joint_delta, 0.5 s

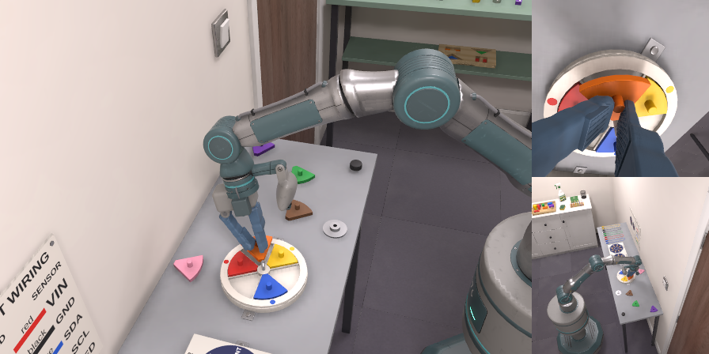R joints -2 47 69 13 79 -96, 651 74 57, -25 22 -94, -97 -9 24, 9. Torso joints 51. Camera 466 822 910, 16 -74 -65, -98 -18 -4

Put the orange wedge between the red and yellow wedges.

R501513489503510495491
